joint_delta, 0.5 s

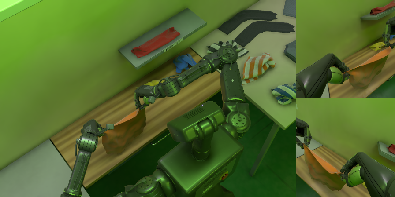R joints 98 40 -87 128 59 -67 90, 428 -12 1060, 3 35 -93, 97 20 11, 0, tips 15 32 124, 23 47 124, 6 45 125, -10 43 56, -22 41 51. L joints 57 68 -40 129 75 -72 52, 427 197 1054, 0 -34 -94, -98 17 -6, 0, tips 14 -38 125, 24 -48 125, 6 -49 126, -10 -43 56, -22 -42 51. Torso joints 416. Base. Camera -325 439 2433, 46 -31 -83, -62 -79 -5

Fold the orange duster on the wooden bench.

R496504501508497507496500t501513497i498494498m500494497r500500500l500500500 L510501503498520486480500t503482494i497508497m499509495r500500500l501501500 B500500500
